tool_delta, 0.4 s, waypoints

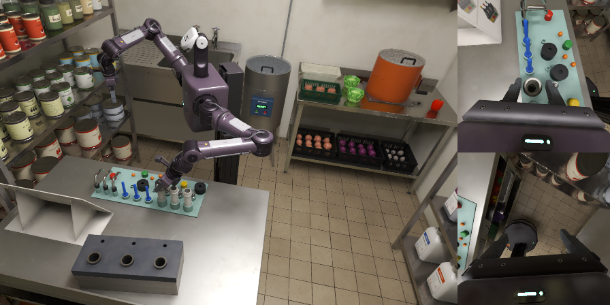R -589 834 1482, 0 100 0, -34 0 94, 110. L -251 977 949, -53 82 21, 36 0 93, 50. Base. Camera 1109, 4 63 78, 100 -6 0

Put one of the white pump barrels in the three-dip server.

R500500500500500500500 L500500500500500500478 B500500500
